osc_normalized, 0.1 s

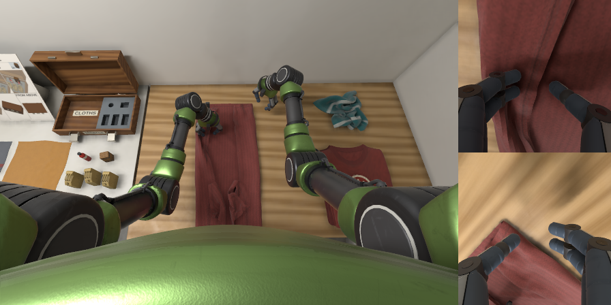R 664 -161 77, 4 0 -100, -64 -77 -2, 36, tips 0 -27 146, 12 26 146, -12 26 147. L 540 93 21, 1 8 -100, 0 -100 -8, 36, tips 0 27 145, 12 -26 147, -12 -26 146. Base. Head 0 68. Camera 91 0 886, 37 0 -93, 0 -100 0

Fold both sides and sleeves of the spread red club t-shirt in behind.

[0.000, 0.000, 0.000, 0.000, 0.000, 0.000, 0.43, 0.000, 0.000, 0.000, 0.000, 0.000, 0.000, 0.000, 0.000, 0.000, 0.001, -0.008, 0.004, 0.000, 0.000, 0.000, 0.54, 0.000, -0.030, 0.000, 0.000, 0.038, 0.000, 0.000, 0.026, 0.000, 0.000, 0.000, 0.000, 0.000, 0.000]
